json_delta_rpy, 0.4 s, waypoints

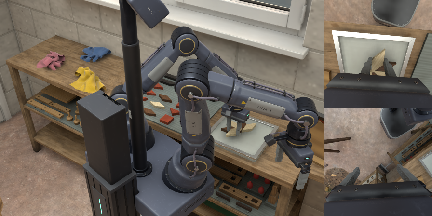R 180 -473 301, -1 0 -100, 44 90 0, 110. L 450 -65 64, -1 0 -100, -20 98 0, 34. Base. Camera -656 -836 1174, 53 60 -60, 73 -68 -3

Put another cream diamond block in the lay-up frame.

{"right": {"position": {"x": 0.2, "y": -0.2, "z": -0.2}}, "left": {"position": {"x": 2.3, "y": -0.2, "z": -16.3}, "rotation": {"roll": 0.4, "pitch": -0.3, "yaw": 0.0}, "grip": 0.25}, "base": {"forward": 0.0, "left": -0.1, "turn_left": 0.0}}
